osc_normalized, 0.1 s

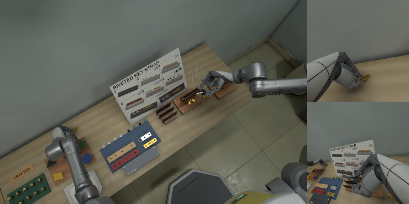R 575 -222 279, -11 78 -62, 98 -2 -21, 13, tips 15 28 134, 17 66 135, 7 49 67, -11 47 60. L 852 450 20, 9 -33 -94, -97 -26 0, 0, tips 17 -41 134, 18 -56 135, 7 -47 78, -11 -44 70. Base. Camera 382 191 1135, 30 -20 -93, -55 -84 0

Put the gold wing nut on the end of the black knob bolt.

[0.000, 0.000, 0.000, 0.000, 0.000, 0.000, 1.00, 0.000, 0.000, 0.000, 0.000, 0.000, 0.000, 0.000, 0.000, 0.000, 0.000, 0.000, 0.000, 0.000, 0.000, 0.000, 0.000, 0.000, 0.000, 1.00, 0.000, -0.008, -0.005, 0.000, 0.000, 0.000, 0.000, 0.000, -0.012, 0.000, 0.000, -0.010, 0.000, 0.000, 0.000]
